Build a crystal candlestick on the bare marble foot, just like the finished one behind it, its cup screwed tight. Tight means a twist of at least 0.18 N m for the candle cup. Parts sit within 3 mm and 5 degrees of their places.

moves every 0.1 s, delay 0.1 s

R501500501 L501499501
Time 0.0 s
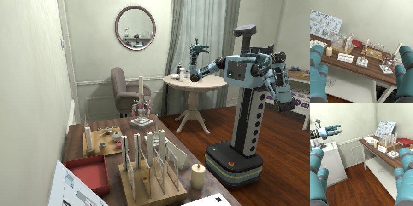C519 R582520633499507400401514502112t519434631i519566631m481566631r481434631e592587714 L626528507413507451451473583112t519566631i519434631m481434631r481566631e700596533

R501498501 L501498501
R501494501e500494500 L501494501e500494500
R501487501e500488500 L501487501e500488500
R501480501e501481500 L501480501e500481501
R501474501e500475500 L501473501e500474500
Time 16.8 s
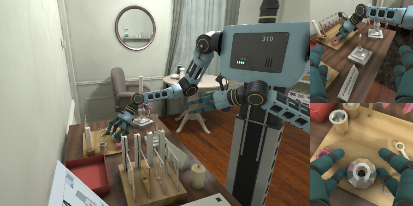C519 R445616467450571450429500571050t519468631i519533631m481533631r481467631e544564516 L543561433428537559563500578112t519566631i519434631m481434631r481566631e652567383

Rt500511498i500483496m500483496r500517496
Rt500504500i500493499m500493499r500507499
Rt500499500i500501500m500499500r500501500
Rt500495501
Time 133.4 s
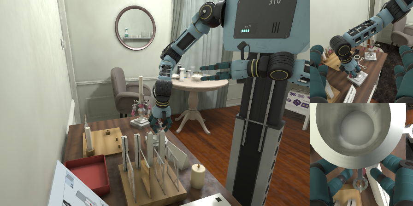C519 R503600455493597524597501524030t519477631i519523631m481523631r481477631e518520513 L552528430425517563564500577112t519566631i519434631m481434631r481566631e667530377

hold
R502486497e500500501
R503471494
R504456490500501500500
R502449489501504500500
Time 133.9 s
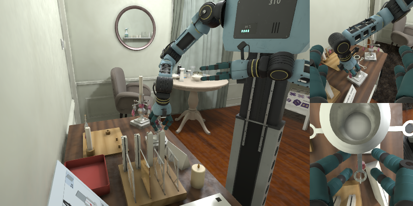C519 R504593454493597523597501524030t519477631i519523631m481523631r481477631e518519514 L552528430425517563564500577112t519566631i519434631m481434631r481566631e667530377

R494453489502515500500t500503499i500495499m500495499r500505499
R483462491504528500500t500502500i500498500m500498500r500502500
R472475495505541499500t500503499i500495499m500495499r500504499
R466485497505549497500t500499501i500501501m500501501r500499501
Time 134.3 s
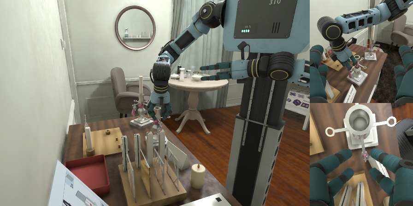C519 R500580450500596527600501499025t519479630i519520631m481520631r481480630e515519510 L552527430425517563564500577112t519566631i519434631m481434631r481566631e667530377

R463492501504553496500t500502500i500495499m500495499r500504499e493501478
R462495502504554496500t500500501i500501501m500501501r500499501e491497480
R462495504503555496500
R462495505503555495500
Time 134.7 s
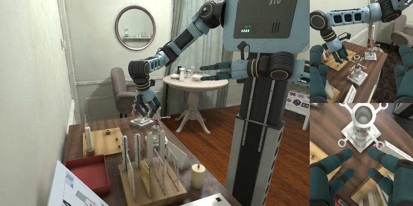C519 R489578450518595527586498449023t519480631i519519631m481519631r481481631e514519505 L552528430425517563564500577112t519566631i519434631m481434631r481566631e667530377

R463495506502555495500m500502500
R463496507502554495500i500501500
R464496508501554495500
R464496509500554495500
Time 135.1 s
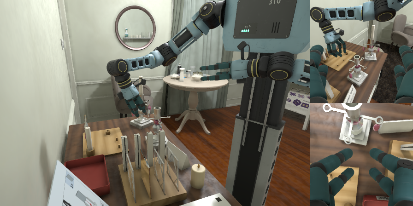C519 R477577452537592512539496408025t519479631i519521631m481521631r481479631e511518499 L552528430425518563564500577112t519566631i519434631m481434631r481566631e667530377

R465496510499555495500
R465496512499555495500
R466496513498555495500
R467496514498555495500
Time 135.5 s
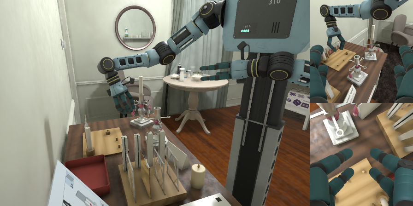C519 R465576454543589486478495403026t519479631i519521631m481521631r481479631e509515497 L552528430425518563564500577112t519566631i519434631m481434631r481566631e667530377

R468496514497555496500
R468496515497555496500
R468496516496555497500
R469496517495555497500
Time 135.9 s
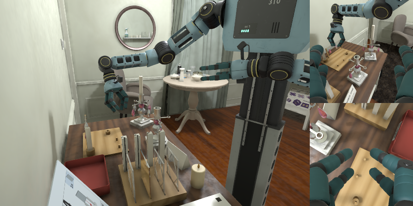C519 R454575458531586459425496434026t519479631i519521631m481521631r481479631e509515500 L552528430425518563564500577112t519566631i519434631m481434631r481566631e667530377

R469496518495555498500
R470495518495555499500
R470495518494555499500
R471495519494555500500
